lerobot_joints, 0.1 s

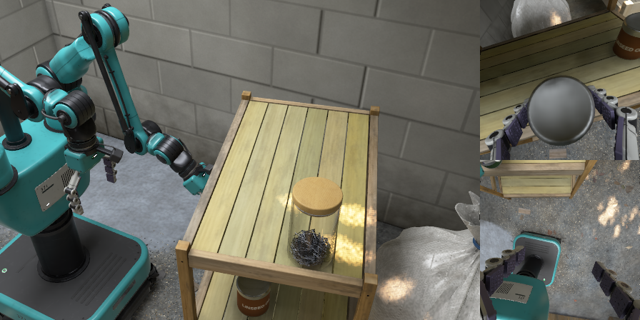R joints -1 4 120 0 90 1, 443 -171 286, 0 0 -100, 0 -100 0, 116. L joints -11 50 164 -17 46 25, 670 114 86, 72 9 -69, 12 -99 0, 95. Torso joints 25. Camera 1157 -829 1123, -34 70 -62, 90 44 0
{"right_j1.pos": -1.1, "right_j2.pos": 4.2, "right_j3.pos": 119.6, "right_j4.pos": 0.0, "right_j5.pos": 89.9, "right_j6.pos": 1.0, "right_grip.pos": 100, "left_j1.pos": -10.7, "left_j2.pos": 50.1, "left_j3.pos": 163.8, "left_j4.pos": -17.4, "left_j5.pos": 46.4, "left_j6.pos": 24.5, "left_grip.pos": 82, "t1.pos": 25.1}

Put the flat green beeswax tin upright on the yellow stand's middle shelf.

{"right_j1.pos": -1.0, "right_j2.pos": 4.2, "right_j3.pos": 119.6, "right_j4.pos": 0.0, "right_j5.pos": 89.9, "right_j6.pos": 1.0, "right_grip.pos": 100, "left_j1.pos": -9.2, "left_j2.pos": 59.0, "left_j3.pos": 160.8, "left_j4.pos": -15.1, "left_j5.pos": 45.7, "left_j6.pos": 21.2, "left_grip.pos": 72, "t1.pos": 25.1}
